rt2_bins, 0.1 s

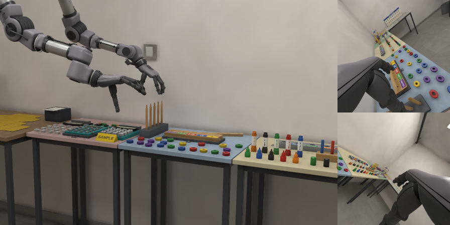R 661 -124 284, 58 8 -81, 72 42 55, 96, tips 15 -12 123, 26 105 124, 5 106 125, -16 106 122, -40 102 103. L 439 463 244, 0 0 -100, -100 0 0, 96, tips 15 12 123, 26 -105 124, 5 -106 125, -16 -106 122, -40 -102 103. Base. Camera 1497 -1572 526, -42 89 -17, 91 42 1

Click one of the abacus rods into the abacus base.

0 121 124 125 129 139 133 0 128 128 128 128 128 128 128 128 128 128 128 128 128 128 128 128 128 128 128 128 128 0 128 128 128 128 128 128 128 128 128 128 128 128 128 128 128 128 128 128
